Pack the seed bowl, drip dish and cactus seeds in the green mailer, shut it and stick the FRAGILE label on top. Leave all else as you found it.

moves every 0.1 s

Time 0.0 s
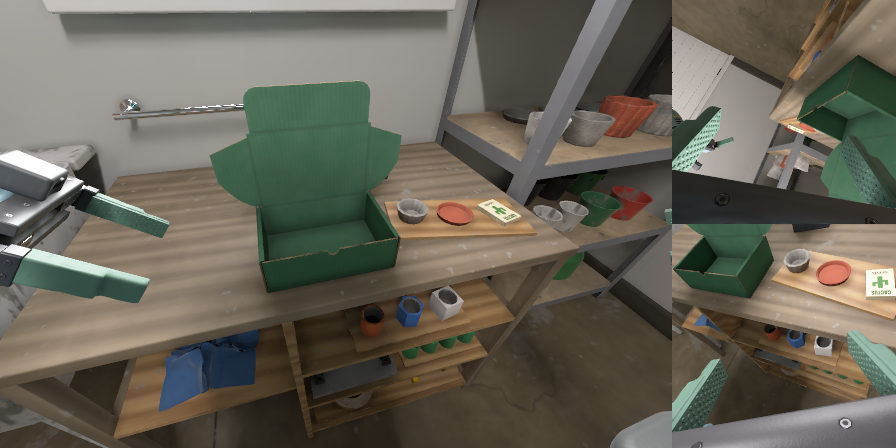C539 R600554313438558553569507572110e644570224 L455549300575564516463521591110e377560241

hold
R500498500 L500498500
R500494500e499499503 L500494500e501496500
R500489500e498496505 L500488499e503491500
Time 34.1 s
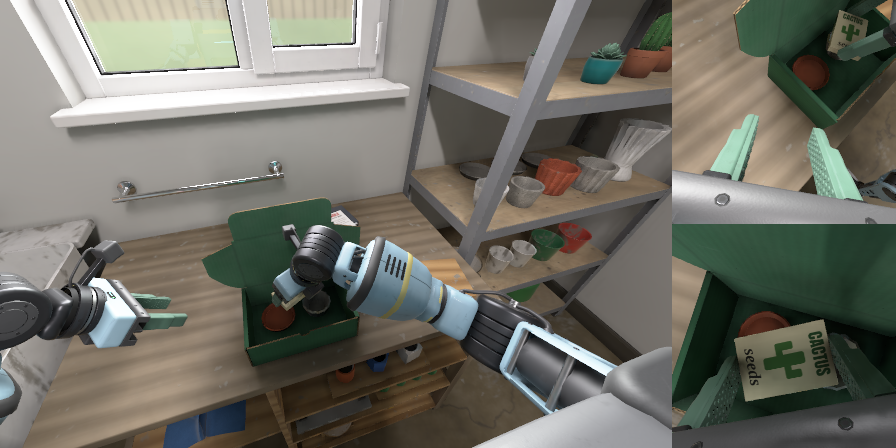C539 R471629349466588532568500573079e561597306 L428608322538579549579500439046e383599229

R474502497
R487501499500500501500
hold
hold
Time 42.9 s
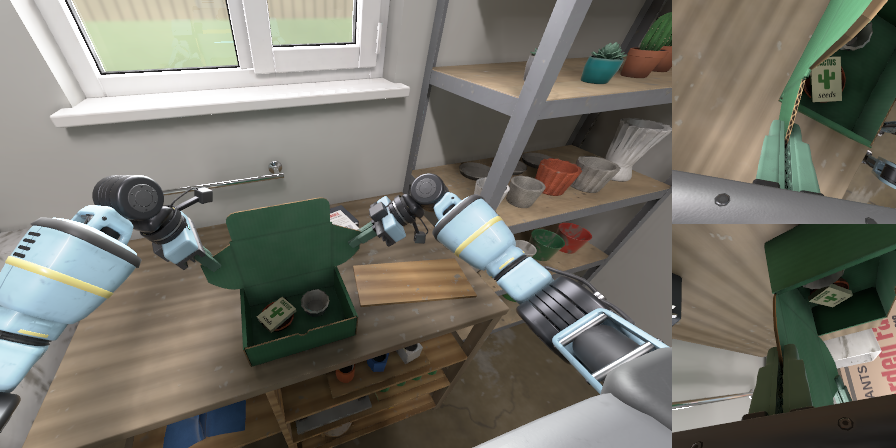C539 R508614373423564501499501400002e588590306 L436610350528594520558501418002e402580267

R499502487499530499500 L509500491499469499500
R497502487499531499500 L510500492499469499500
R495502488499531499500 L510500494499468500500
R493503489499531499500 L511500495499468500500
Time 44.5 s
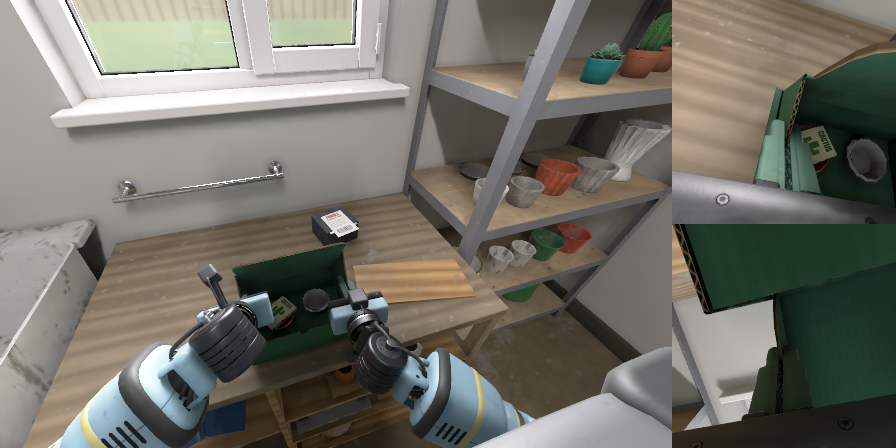C539 R503623354472512595404498472002e587622265 L452620335475560576595499532002e406607248

R503514494516499503500 L502517490515502506500
R501509497510500502500 L502511495509501503500
L501505498503500501516
L500502500
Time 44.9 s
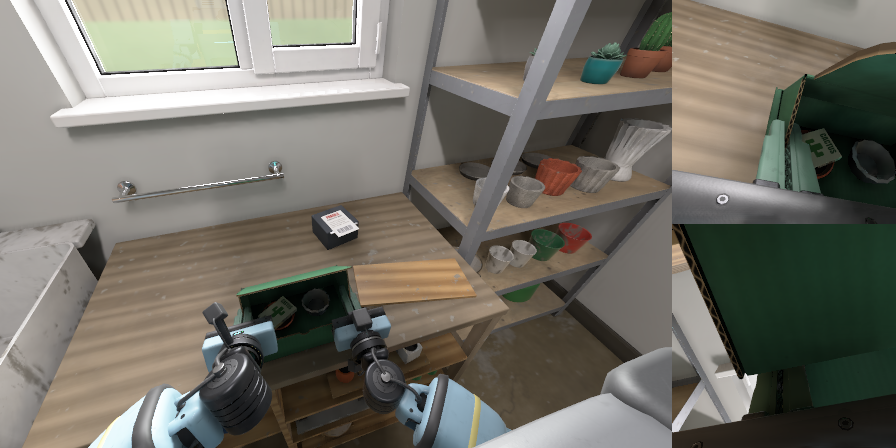C539 R504627351470496595404499470002e587623260 L453624332473546584595500531004e405610241

hold
hold
hold
hold
L502494491
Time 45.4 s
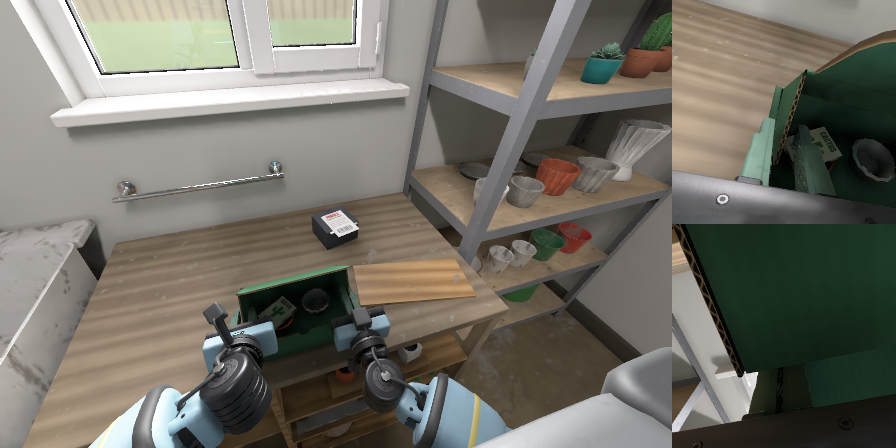C539 R504627352470496595404499470002e587623260 L453624332473547584595499531018e405610241

L504488482499501500500
L503482477497507500500
L500478477495514500500e472486493
L496475482491523501500e461475493
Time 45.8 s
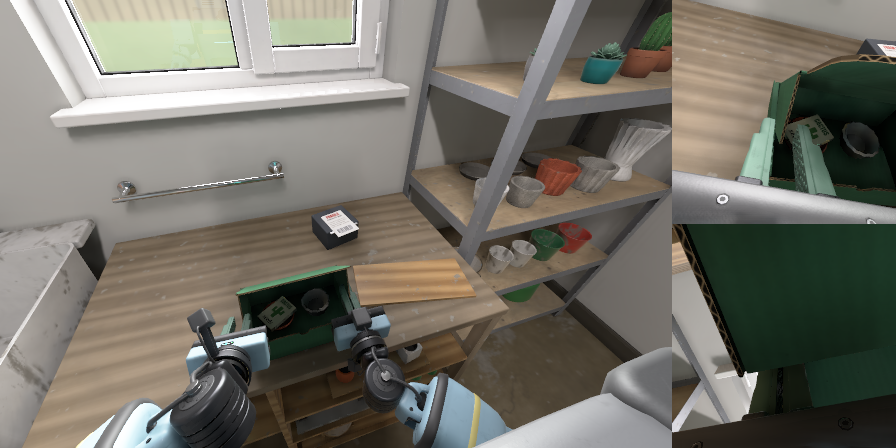C539 R504627352470496595405499470002e586623260 L454617322482550585598500520018e399608238

L494473487487530503500e462475488
L494472492487533504500e471479488
L494474497488534505500e480483494
L494475502488535506507e489486506
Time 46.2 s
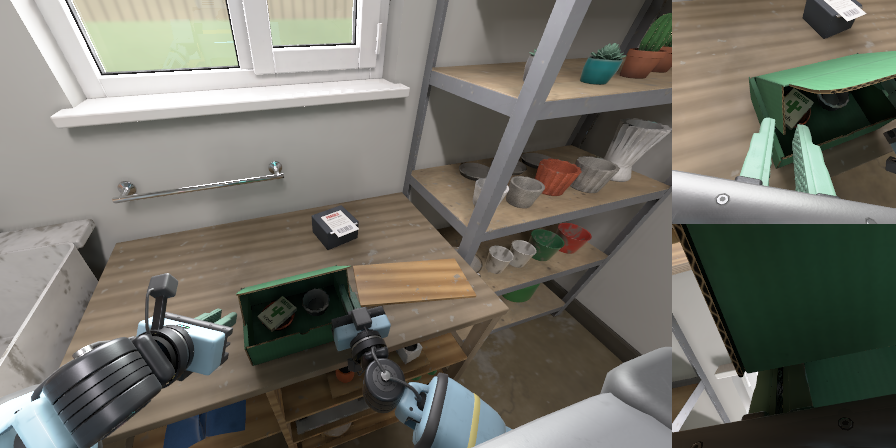C539 R504627352470496595404499470002e587623260 L451606319517566573596506472018e386599234

L496474505488537508500e493479520
L500475510489538510517e495468533
L503475516490538511500e502463542
L510481522491537511517
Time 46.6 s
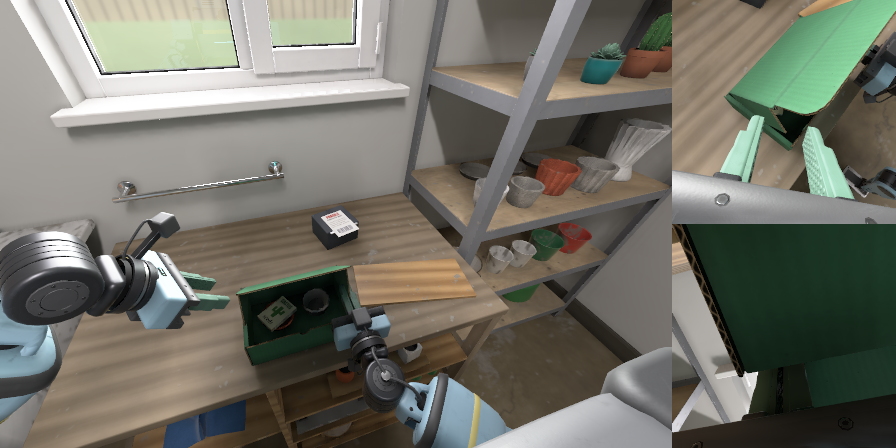C539 R504627352470496595404499470002e587623260 L451595323540581544564509424037e384586247

L519486530493535511500
L527495532496526509511
L532504531
L530514522500502501500
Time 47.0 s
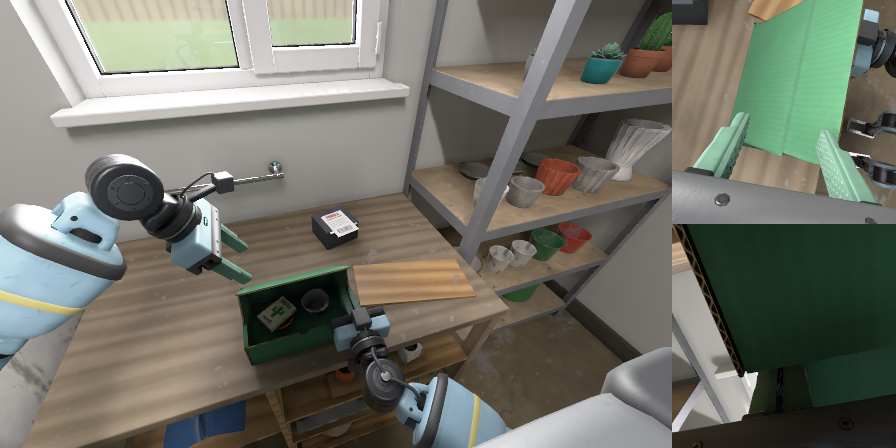C539 R504627351470496595405499470002e586623260 L461592336542588522531508405062e398576267

L524521508
L516524496
L508524489
L504525490
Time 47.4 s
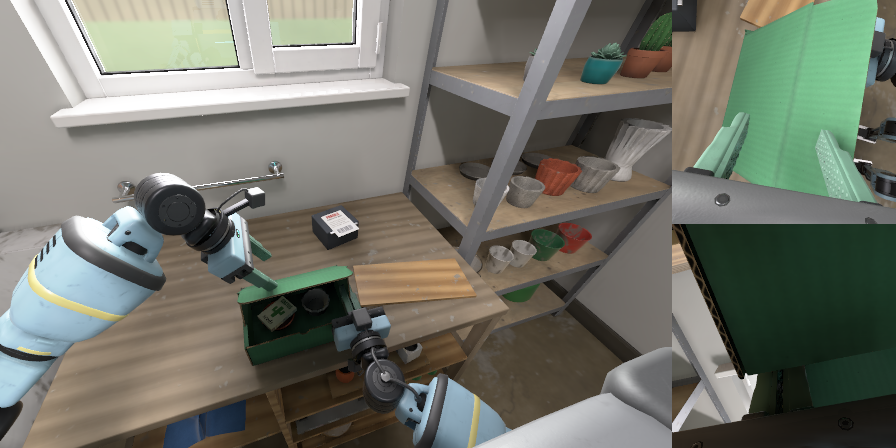C539 R504628352470495595404499470002e587623260 L469600336543588522530509405061e402580267

L502529494
L500531501500499500496
L497530508
L496525512501499501489
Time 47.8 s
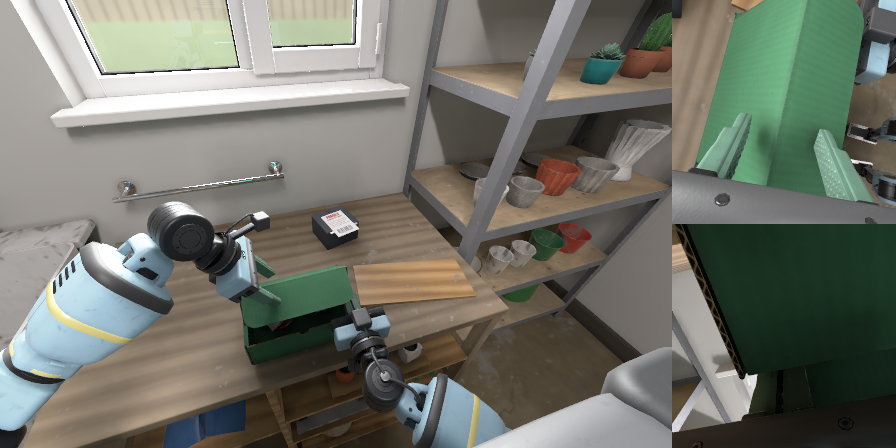C539 R504628352471496596404499471002e586623260 L469611336543588521531508405059e402585265

L496520513
L496514511
hold
L498506502
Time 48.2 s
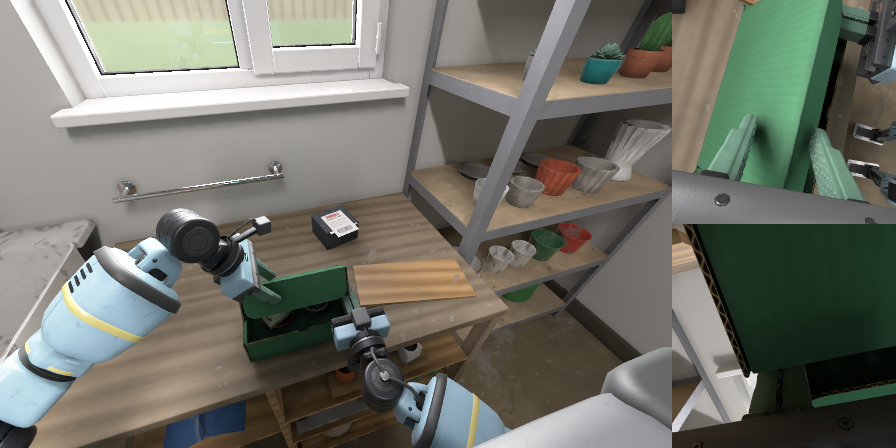C539 R504628352471497596404500471002e586624260 L468615340542588522531509405048e404586265

L499505501500500500497
L499505501500500500509
hold
R500500500500499500515
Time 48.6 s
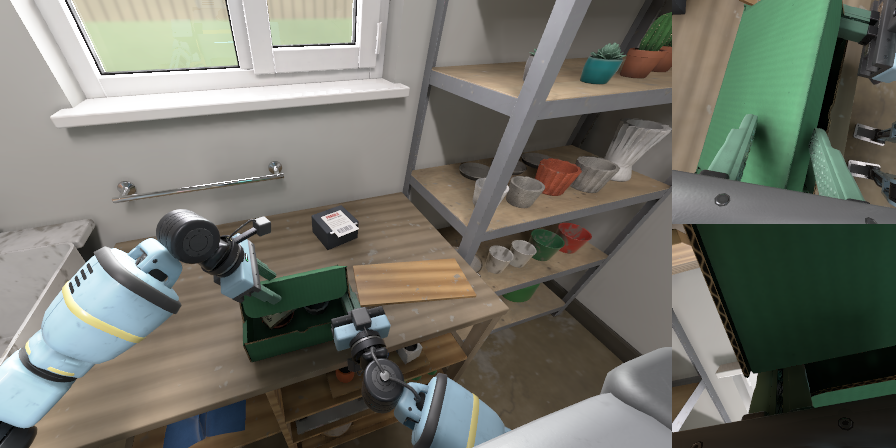C539 R504628352471497596404500471002e586624260 L468616340543588522530509405048e404586265

R501500500
R502500500
hold
hold
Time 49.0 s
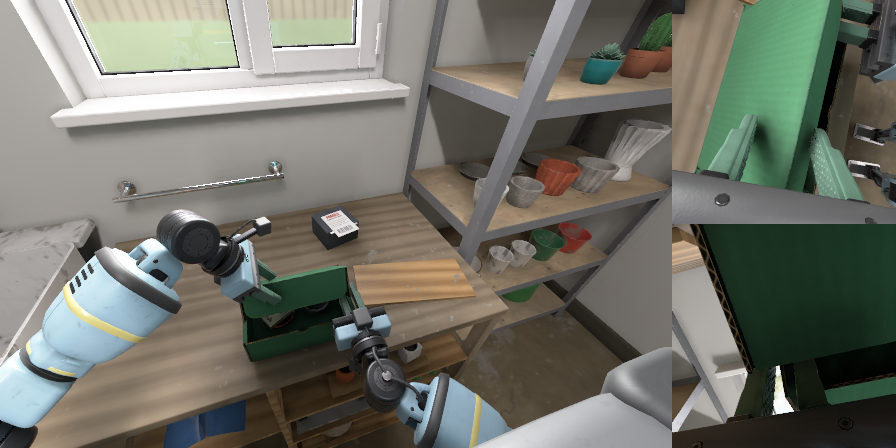C539 R505627352471497596404500471017e587623260 L469616340543588522530509405048e404586265

hold
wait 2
R504501489
R508501477
R514500472
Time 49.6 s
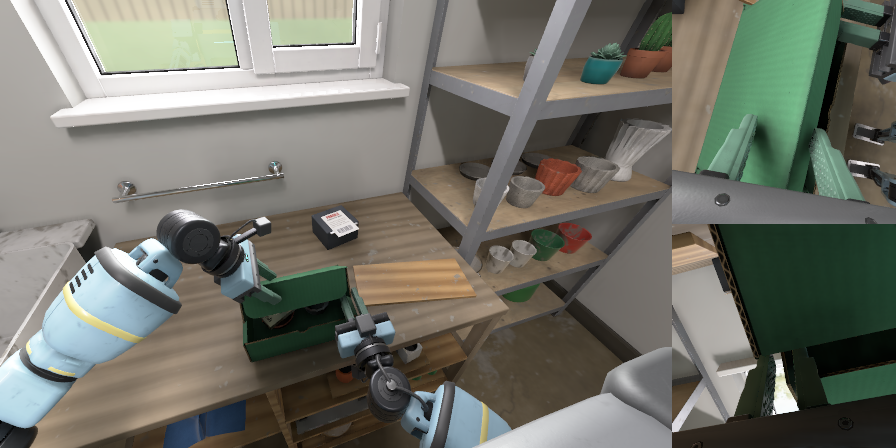C539 R506628347471497596404500471017e590623256 L469616340543588522530509405048e404586265

R520498477500500499500
R526496498502499491500
R528494522503497481505e531481520 L499504500501499501500
R525492537505495471500e531475536 L499509496505499502500
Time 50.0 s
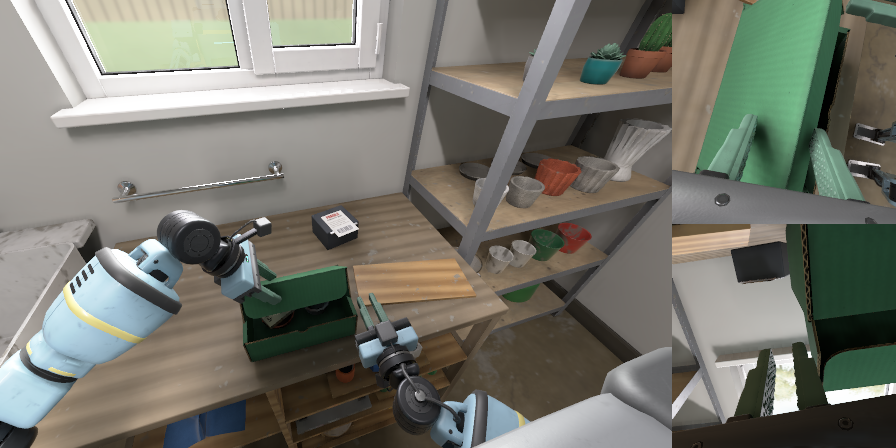C539 R517626345468499595406514469019e602618256 L469616340542588522530510405049e404587265

R520492542507494464509e526471542 L500515492510499504500
R512492544509493461500e519469545 L501519490514499505500
R505493543509492461504e512468545 L501521490515499505500
R500493543510491461500e506468544 L500522491514500505500
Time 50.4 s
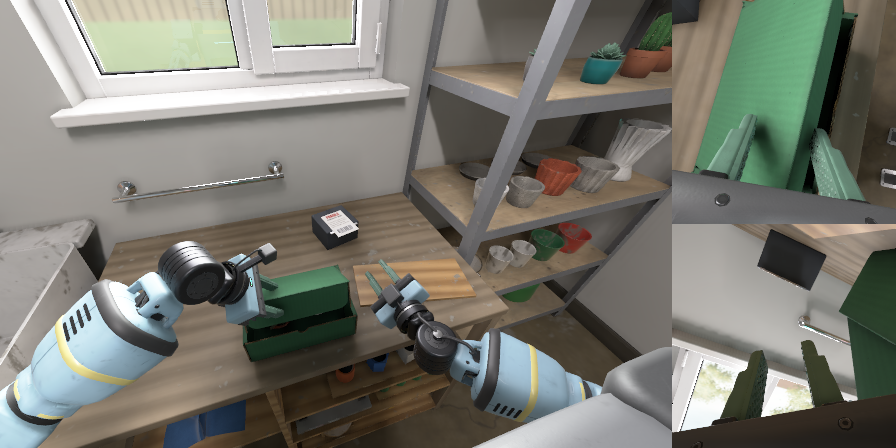C539 R523622364460507591433566466032e610605275 L470622336537584540530530409049e400593257

R498492543511490461500 L500522492511500504500
R497492545512489461500 L501518491503500501500
R498492546512489463500 L501513490494500498509
R498492548510490469500 L502507490486500496500
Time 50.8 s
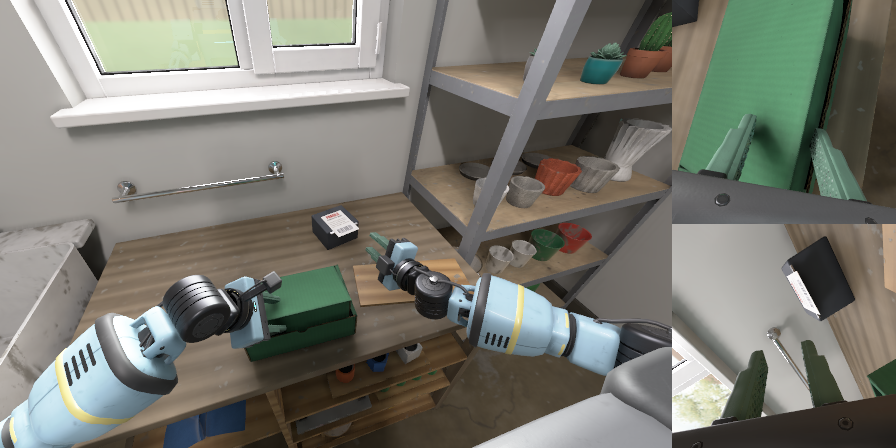C539 R522619384453516587487596475032e609591293 L470629332536582545528536411057e399597252

R496495547508492477503 L502504491482500495515
R494500539505495487500 L502508493485502495500
R494504527 L500515496491503497500
R496504513 L500521498
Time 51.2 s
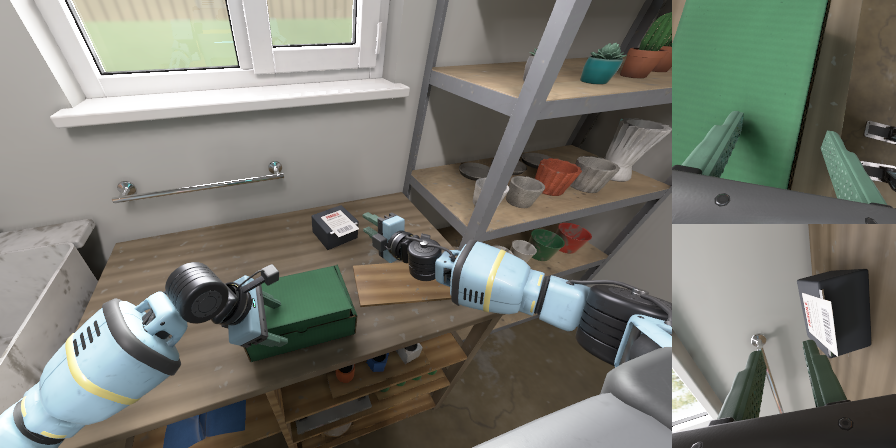C539 R520619401450520584511598483035e600586302 L471632329542587526527515405072e401596255

L500520499498501500500
L499513499499500500500
L499503500
L499492501
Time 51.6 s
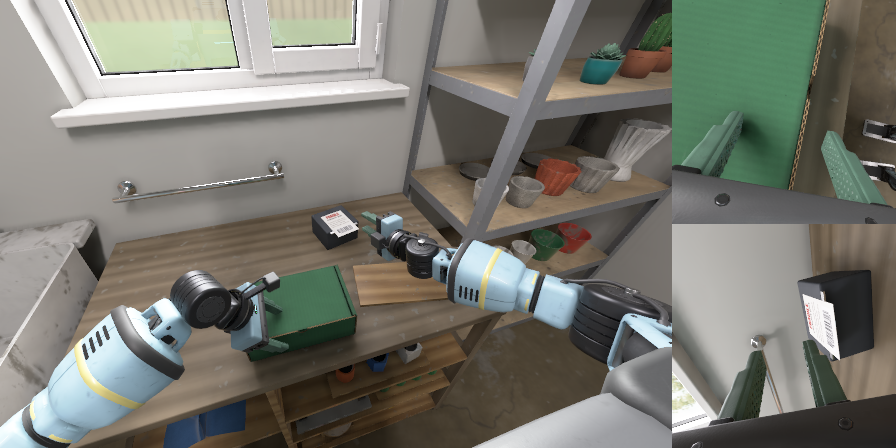C539 R519619402450520584511598483035e599587303 L471637329542587525527515405072e401598254

R499501500 L497478504499498500500
L495469510499490498500
L492470515498481496492
L491476518498475494500
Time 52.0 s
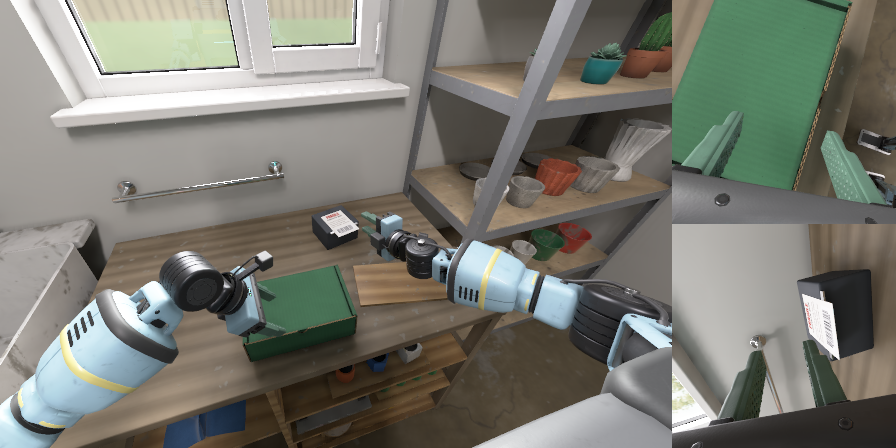C539 R519619402450520584511598483035e599587303 L469626333540587530542512410070e401594257

L490481520499471493468
L488488521499470493500
L487492523499471493467e505501502
L488496522499475493500
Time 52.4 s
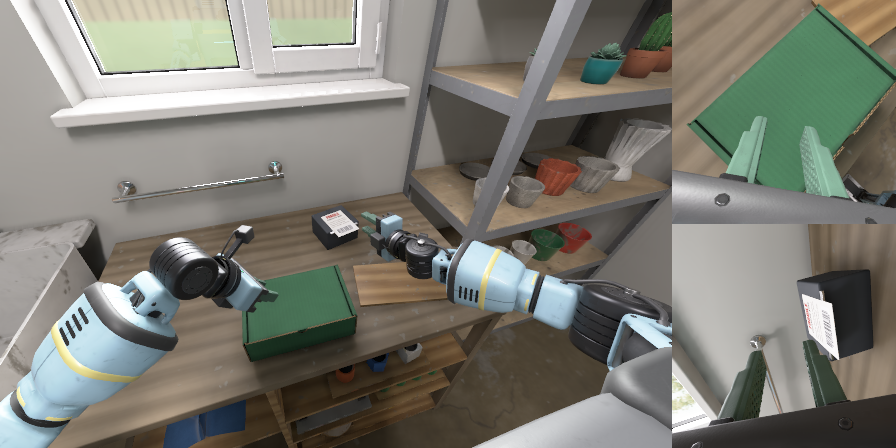C539 R519619402450520584511598483035e599587303 L464620343533583545577504437024e403595258

L490499519500482495500
L494502510500490498500
L498500503
hold
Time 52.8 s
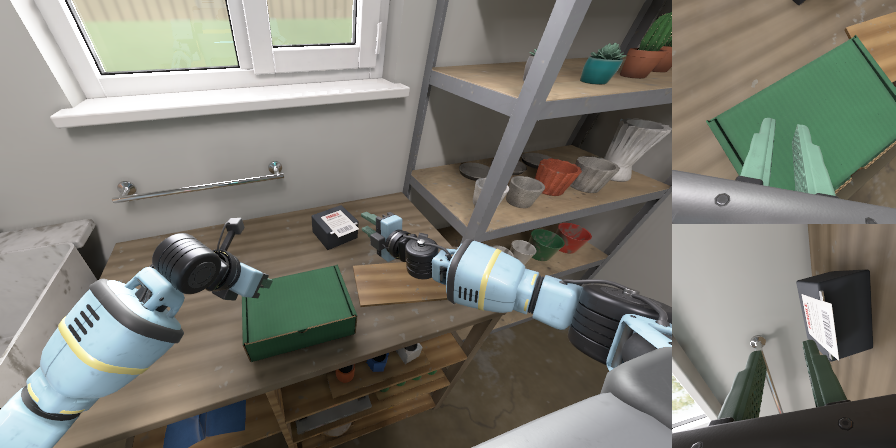C539 R519619402450520584510598482035e599587303 L461619348528582550587500451018e404595258

hold
R494512503 L500501500
R488523505
R484528507e473521499
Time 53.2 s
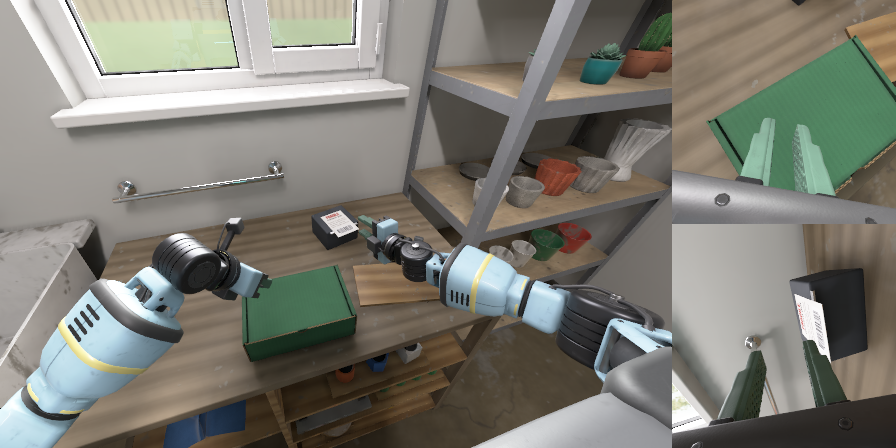C539 R516624403450521584511598482035e595591302 L461619348528582550587500451018e404595258

R484525510e470520499
R485521513
R487515515
R489510515500500500500
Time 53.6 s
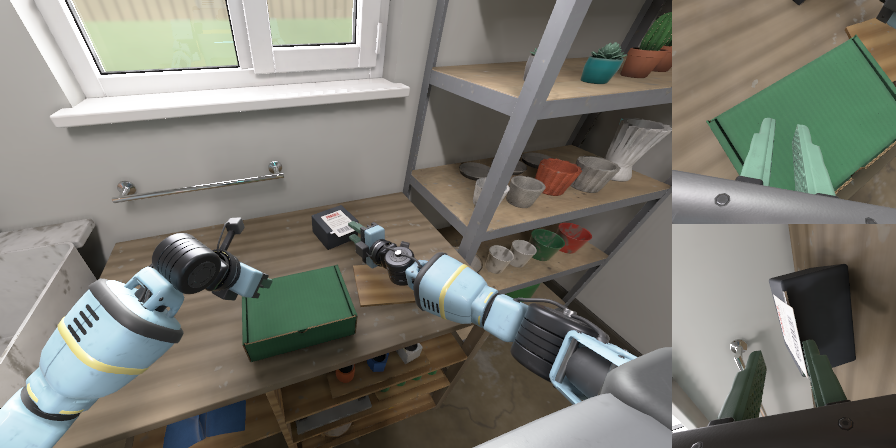C539 R510633408450520584510598483035e580599302 L461619348528582550587500451018e404595258

R491508513
R495504508
R498503503
hold
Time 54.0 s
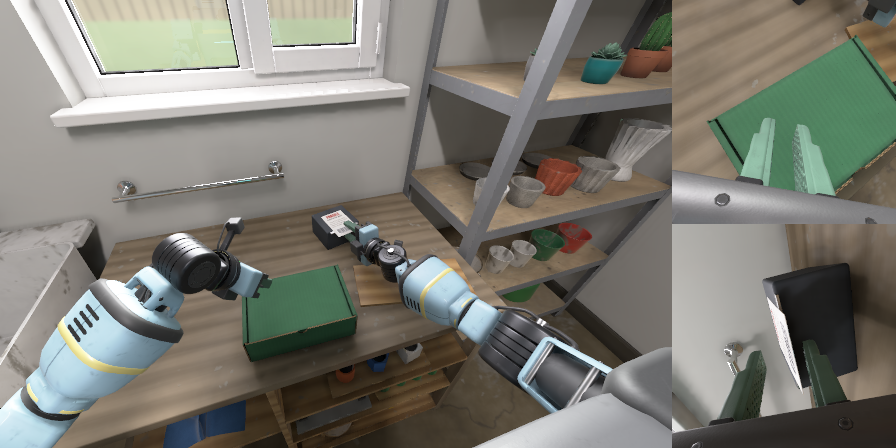C539 R507635412450521584511598482035e571602301 L461619348528582550587500451018e404595258

hold
R500499500
R500499500500500500465
hold
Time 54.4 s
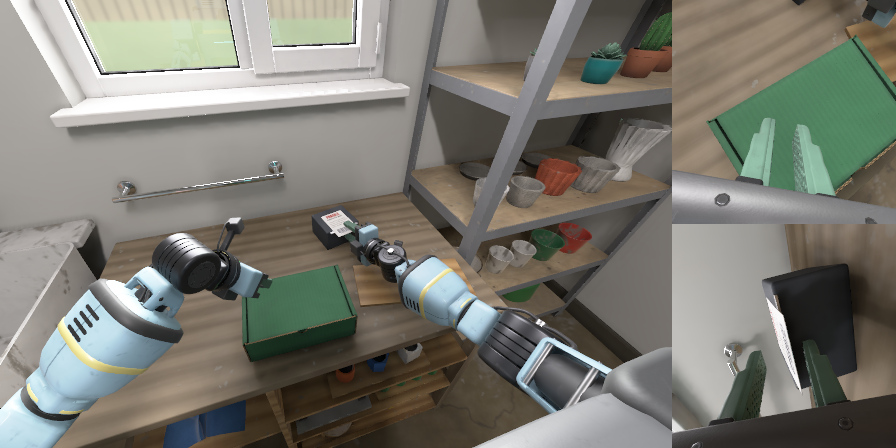C539 R507635412450521584511598482033e571602301 L461619348528582550587500451018e404595258

hold
hold
hold
hold
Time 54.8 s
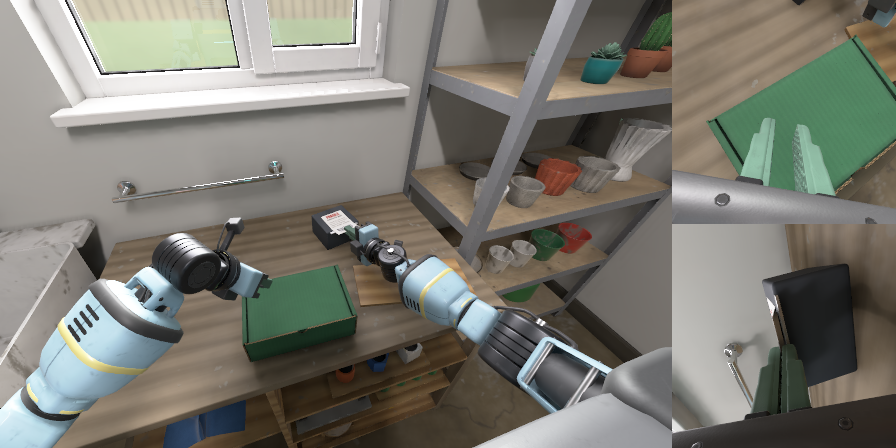C539 R507635412450521584511598482000e571602301 L461619348528582550587500451018e404595258

hold
hold
R501492498
R502485496
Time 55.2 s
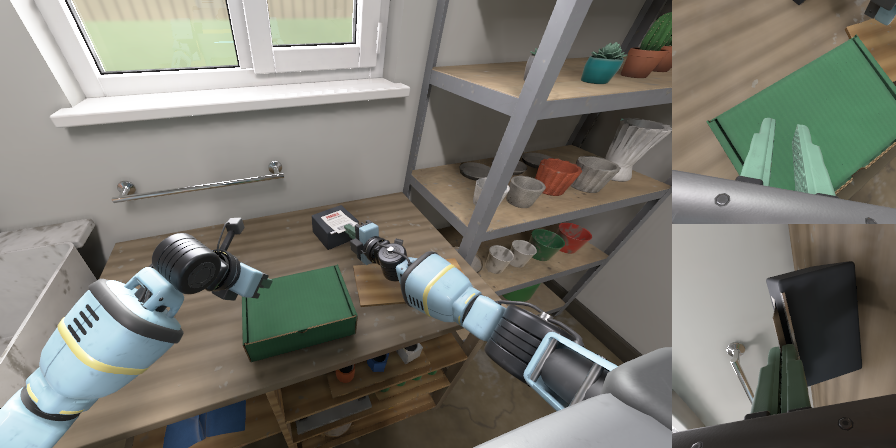C539 R508633412450520584511598483000e574600302 L461619348528582550587500451018e405595258

R504483494
R504482493
R505479491
R506478489500499500500
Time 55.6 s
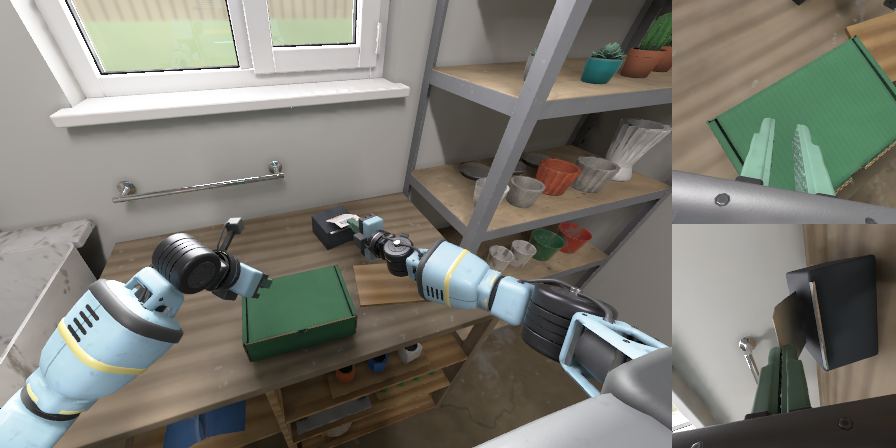C539 R510624408450520584511598482000e585591306 L461619348528582550587500451018e404595258

R506476486500494500500
R504475482499489500500
R497477473499481499500
R489482463499474499500
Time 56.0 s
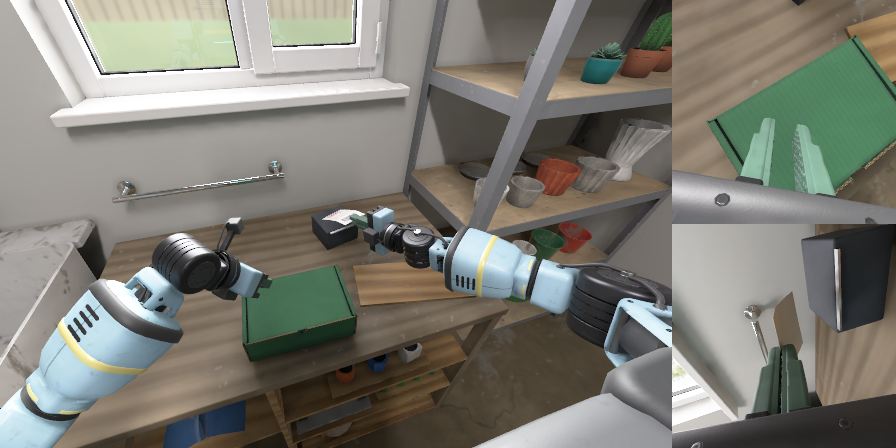C539 R510614398433522571515598484000e598582307 L461619348528582550587500451018e404595258

R482489459499470499500
R479494459499469499500
R478500459499468499500
R478502459500468498500
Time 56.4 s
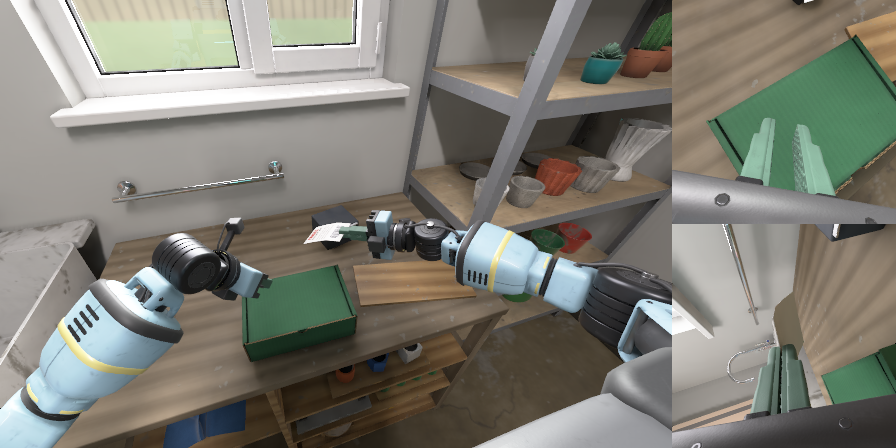C539 R501612380409524533523597491000e602580305 L461619348528582550587500451018e404595258

R477504459500468498500
R477505459500468499500
R477509457500469499500
R476509456500471498500
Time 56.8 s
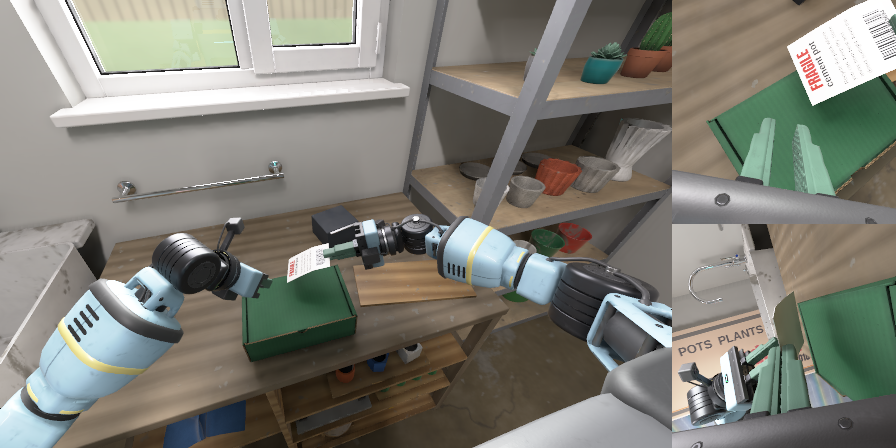C539 R491615361404526488526596503000e593582309 L461619348528582550587500451018e404595258

R479509462500479499500
R484508472500489499500
R491505485
R497501496500499500500
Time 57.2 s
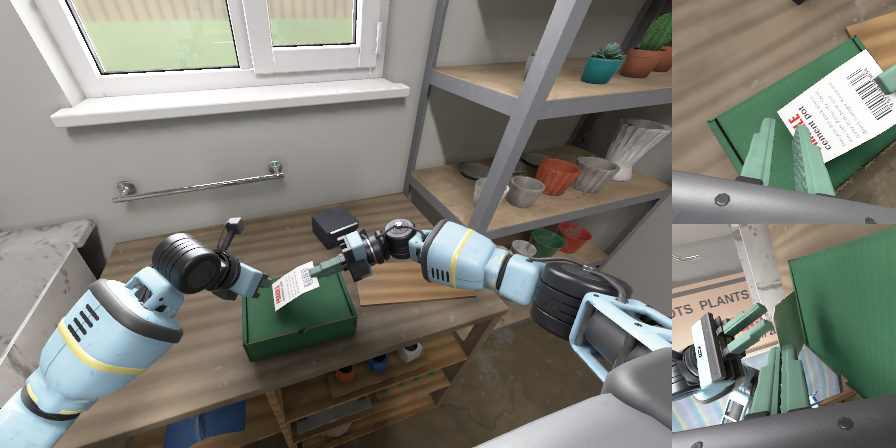C539 R485618351407528474527596507000e587583310 L461619348528582550587500451018e404595258

hold
hold
R501509500 L509506500
R502518500 L518513500
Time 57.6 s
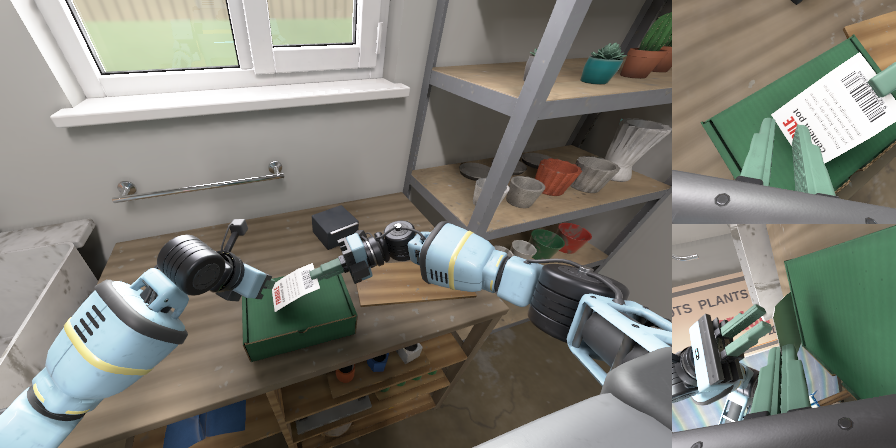C539 R486621351408528474527596507000e587584310 L464621348528582550587500451018e405596259

R502520501 L520517501
R503517502 L518517501
R503516501 L513518501
R503516501 L509518500
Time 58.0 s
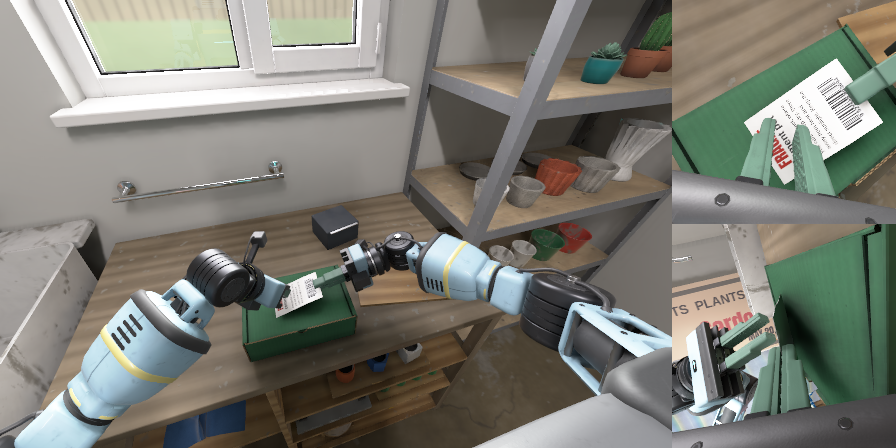C539 R487628351407527474526596507000e584588309 L471629348528582550587500451018e411599259

R503514501 L505516500
R502512500 L502515500
R501507500 L501512500
R500502500500500500513 L500511500
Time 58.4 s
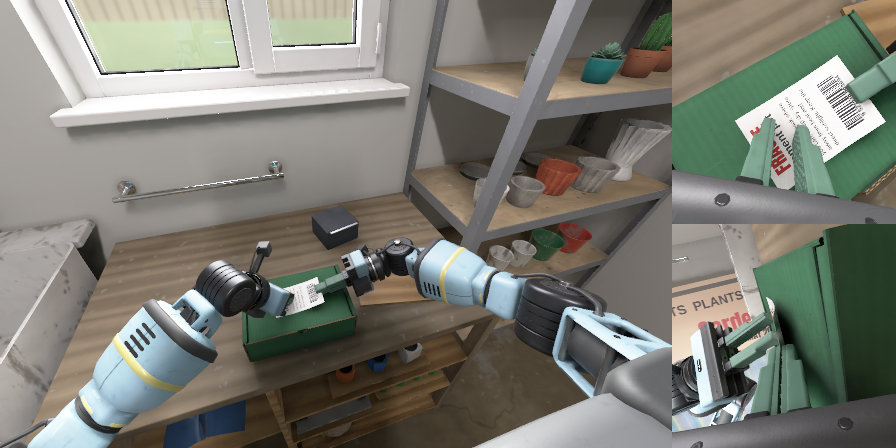C539 R488632351407527474526596507000e582590308 L472634348528582550587500451017e413601258

R500497500 L500507500
R500496501
hold
hold
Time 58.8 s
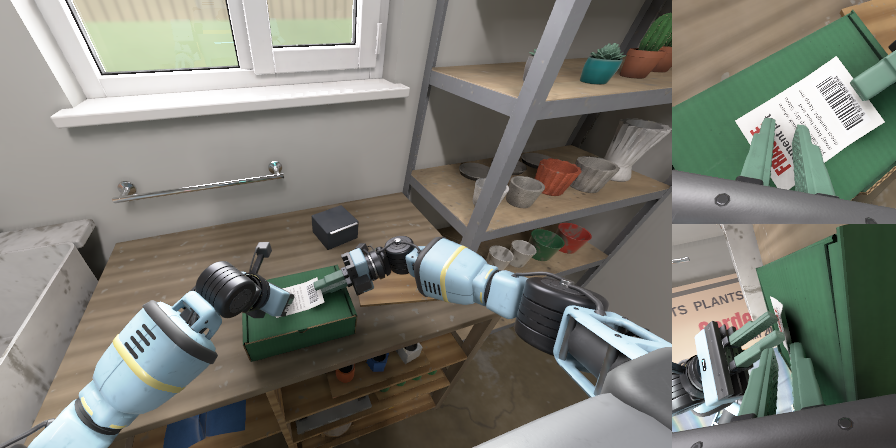C539 R488631352407527474526596507013e582589309 L471634348528581551587500451017e413602258

hold
hold
hold
R507498503
R516495505
